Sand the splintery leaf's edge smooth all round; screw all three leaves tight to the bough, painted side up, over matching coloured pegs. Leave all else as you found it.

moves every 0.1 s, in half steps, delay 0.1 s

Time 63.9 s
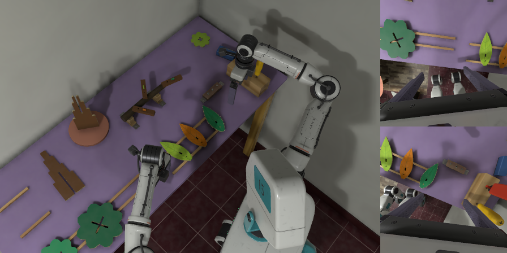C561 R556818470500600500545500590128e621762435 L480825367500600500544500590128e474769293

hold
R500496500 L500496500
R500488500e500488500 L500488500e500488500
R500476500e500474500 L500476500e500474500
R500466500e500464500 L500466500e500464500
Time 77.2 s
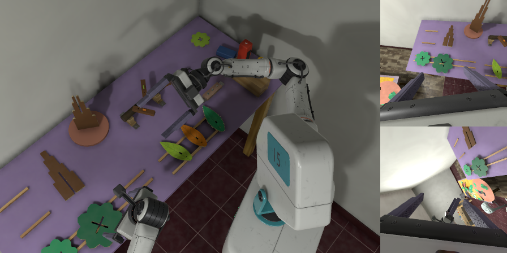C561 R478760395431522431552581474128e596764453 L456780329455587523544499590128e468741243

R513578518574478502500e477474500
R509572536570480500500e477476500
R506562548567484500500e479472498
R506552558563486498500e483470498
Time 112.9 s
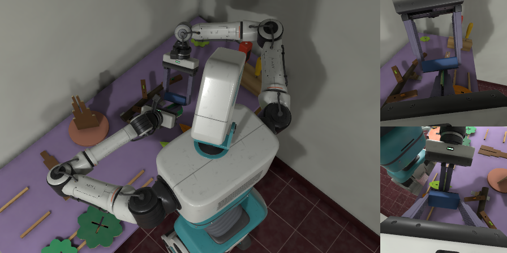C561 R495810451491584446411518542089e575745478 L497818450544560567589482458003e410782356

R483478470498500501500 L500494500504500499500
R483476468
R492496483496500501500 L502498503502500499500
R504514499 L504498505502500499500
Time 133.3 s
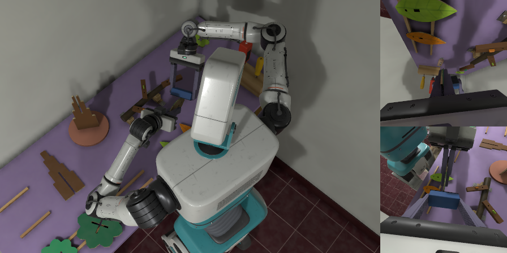C561 R501816461491583445411518542089e579749479 L496820448544559567411518542003e433819347

R504514499
R491494482
R484480472
R484478472
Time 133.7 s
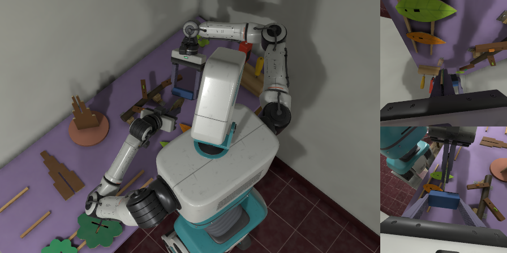C561 R502817462491584446411518543089e580750479 L496820447544559568411518542003e433819347

R496498488496500501500 L504498505506498498500
R509520506494500502500 L504498505508498497500
R518532517
R516532515496502501500
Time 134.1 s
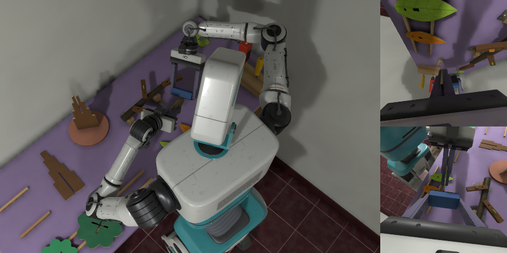C561 R502817462490582444411518542089e579750479 L496820448544558569411518542003e433819346

R503510498494502502500 L501494502509498496500
R488486481492500503500e497496500 L501494502512498493500
R482472473494500502500e492484499 L501496502511498494500
R484474475e496486498
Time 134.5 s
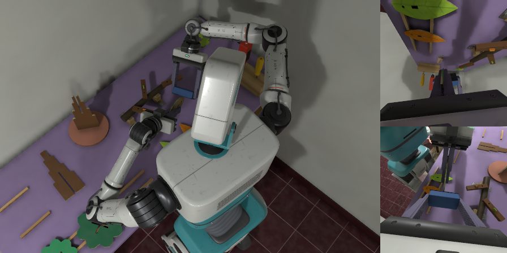C561 R502816462488580441411518543089e580751479 L496819448544554572411518542003e433820343

R496496488 L504500505
R507518502
R508520504
hold
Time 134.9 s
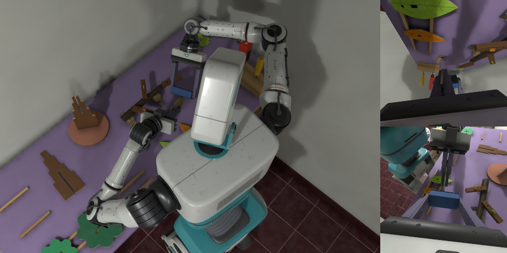C561 R501815462487579440411518543089e580750479 L496820448544554572411518542003e434821343

hold
R508520504 L501496502505500496500
R512530509498500501500
R503512498494500502500 L502494503509498496500
